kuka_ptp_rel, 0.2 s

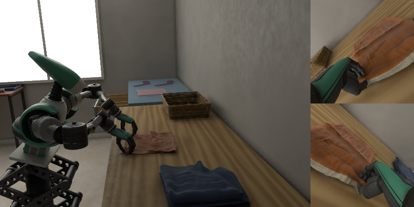R joints 115 53 -97 138 49 -85 90, 479 -107 796, 6 -1 -100, 100 -5 6, 17, tips 15 34 122, 21 65 125, 4 66 124, -13 68 121, -28 69 109. L joints 116 62 -99 137 50 -75 78, 492 136 796, 6 0 -100, -100 7 -6, 18, tips 15 -32 123, 21 -65 125, 4 -66 125, -13 -67 122, -27 -69 109. Torso joints 100. Base. Camera 551 -1540 1393, 6 97 -24, 100 -7 -4

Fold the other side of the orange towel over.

R: PTP_REL {A1 0.10, A2 0.16, A3 0.10, A4 0.17, A5 0.15, A6 -0.07, A7 -0.06}
R: GRIP(24.2)
R: SET_thumb({thumb_x 0.6, thumb_y 6.2, thumb_z -0.7})
R: SET_index({index_x 0.2, index_y -2.8, index_z -0.7})
R: SET_middle({middle_x 0.0, middle_y -0.6, middle_z 0.5})
R: SET_ring({ring_x 0.0, ring_y -5.7, ring_z 0.0})
R: SET_little({little_x 0.0, little_y -4.9, little_z 0.0})
L: GRIP(23.6)
L: SET_thumb({thumb_x 0.5, thumb_y -6.1, thumb_z -0.7})
L: SET_index({index_x 0.0, index_y 2.4, index_z -0.6})
L: SET_middle({middle_x 0.0, middle_y 1.8, middle_z 0.3})
L: SET_ring({ring_x 0.0, ring_y 5.6, ring_z 0.0})
L: SET_little({little_x 0.1, little_y 5.7, little_z 0.0})
